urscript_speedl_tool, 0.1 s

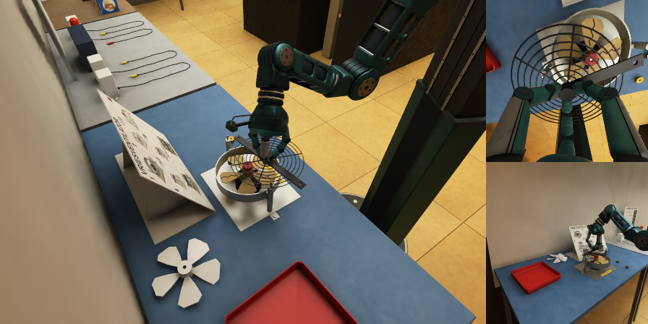R 44 533 535, -1 100 0, 23 0 97, 21, tips 0 -19 152, 17 10 152, -16 9 152. Base. Camera 717, -3 72 69, 100 4 0

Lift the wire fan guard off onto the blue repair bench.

speedl(in_tool([-0.203, -0.124, 0.002, 0.01, -0.02, -0.55]), a=5)
rq_move(244)
set_thumb([0.000, 0.000, 0.000])
set_index([0.000, 0.000, 0.000])
set_middle([0.000, 0.000, 0.000])
set_base([0.000, 0.000, 0.00])
